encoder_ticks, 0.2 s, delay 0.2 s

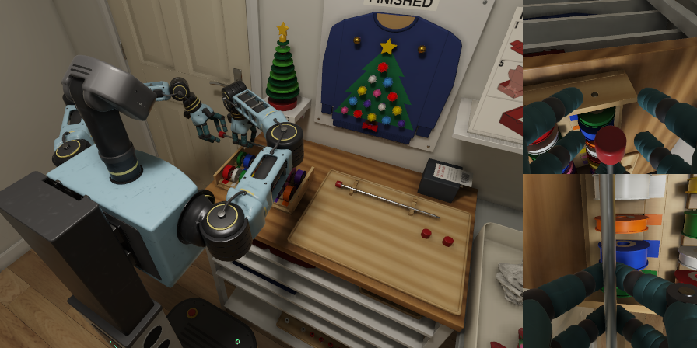R joints 96 4 -92 68 -93 87 62, 546 35 126, 18 0 -98, -98 -3 -18, 0, tips 19 -4 130, 19 4 130, -19 5 130, -19 -4 130. L joints 100 55 -99 101 -77 60 41, 540 160 129, 25 -41 -88, 97 3 26, 37, tips 19 27 131, 19 -27 131, -19 -27 131, -19 27 131. Torso joints 636. Base. Camera -219 -510 802, 63 40 -66, 51 -86 -4
3146,2094,1005,2818,994,3032,2756,0,19,-4,130,19,4,130,-19,5,130,-19,-4,130,3187,2678,920,3198,1172,2732,2519,37,19,27,131,19,-27,131,-19,-27,131,-19,27,131,636,0,0,2048

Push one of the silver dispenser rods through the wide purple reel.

3146,2094,1005,2818,994,3033,2756,0,19,1,128,19,-4,125,-19,-6,125,-19,5,124,3189,2681,921,3200,1172,2734,2518,21,19,18,131,19,-16,130,-19,-14,129,-19,16,130,636,0,0,2048
